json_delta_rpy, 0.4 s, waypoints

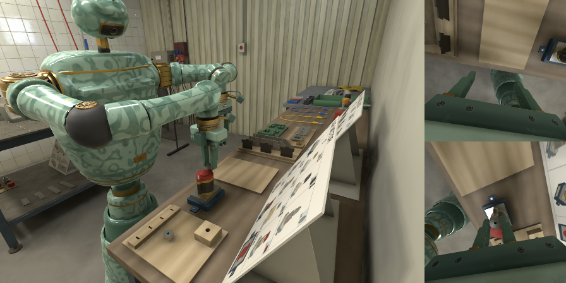R 461 33 116, 0 0 -100, 99 -16 0, 23. L 381 223 149, 0 0 -100, -5 -100 0, 84. Base. Camera 811 -443 433, -53 76 -38, 83 56 -5

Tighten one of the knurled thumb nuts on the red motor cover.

{"right": {"position": {"x": 0.5, "y": 0.1, "z": -0.5}, "rotation": {"roll": 0.1, "pitch": 0.0, "yaw": -0.1}, "grip": 0.35}, "left": {"position": {"x": 0.2, "y": 0.2, "z": -0.1}}, "base": {"forward": 0.0, "left": 0.2, "turn_left": 0.0}}
